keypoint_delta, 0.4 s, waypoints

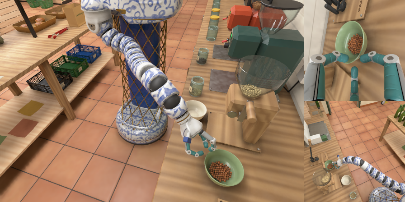R 205 596 335, 58 65 -49, -49 76 42, 29, tips 0 -23 133, 19 12 133, -19 12 132. Camera 672, -1 69 72, 100 2 0

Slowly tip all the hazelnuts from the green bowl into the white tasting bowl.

R500511492503496499498503502t500500500i500500500m500500500
